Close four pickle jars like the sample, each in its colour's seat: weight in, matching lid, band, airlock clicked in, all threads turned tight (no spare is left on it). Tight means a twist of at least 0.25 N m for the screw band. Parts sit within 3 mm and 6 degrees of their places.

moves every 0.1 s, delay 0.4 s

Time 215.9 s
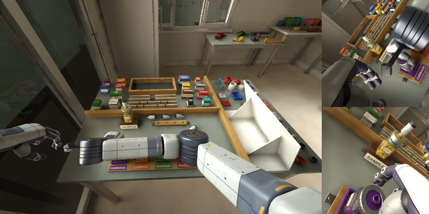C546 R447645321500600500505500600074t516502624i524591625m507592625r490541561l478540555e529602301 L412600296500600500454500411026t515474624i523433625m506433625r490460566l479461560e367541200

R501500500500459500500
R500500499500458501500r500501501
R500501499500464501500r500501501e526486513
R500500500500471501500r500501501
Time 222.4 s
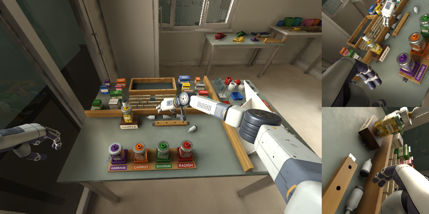C546 R511658391501592540400498507074t515502625i524591626m506591625r490541566l479539560e581588312 L412600296500600500454500411026t515474624i523433625m506433625r490460566l479461560e367541201

R500527500
R500519500
R500509500t500505500i500495500m500494500
R500503500t500511500i500489500m500488500
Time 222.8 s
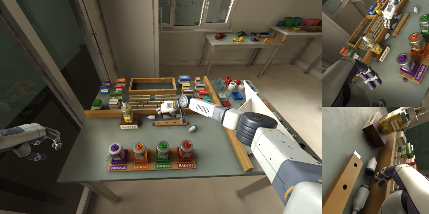C546 R511664391502591541400498508074t515502625i524591626m506591625r490541566l479539560e579590311 L412600296500600500454500411026t515474624i523433625m506433625r490460566l479461560e367541201

R500502500t500511500i500489500m500488500
Rt500505500i500489500m500493500
Rt500503500i499501500m500499500
R501501500t501509500i499500500m500498499r500500498l500500498
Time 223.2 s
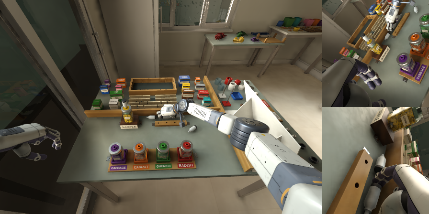C546 R511671391502591541400498508069t515505625i524588626m506588625r490541566l479539560e575595309 L412600296500600500454500411026t515474624i523433625m506433625r490460566l479461560e367541200

Rt501514500i499499500m500497499r500500497l501500497
Rt501512500i500496500m500495499
Rt501512499i500494499m500493499r500500497l501501497
Rt501511499r500500497
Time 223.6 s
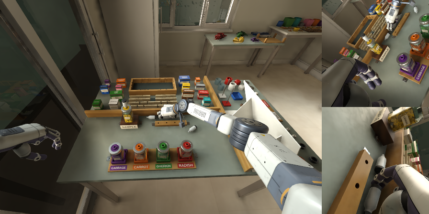C546 R511671391502591541400498508062t515506625i524584626m506583626r490541566l479539560e575596309 L412600296500600500454500411026t515474624i523433625m506433625r490460566l479461560e368541201

R500493500l500500498 L505502507499501497500t500510500i500490500m500490500
R500478500r500500497l500500498e512483507 L514505517498502492500
R503466496499501501500 L523509529497502487500
R507461487499502504500i500495500r500501497l500501498 L530512538495503483500
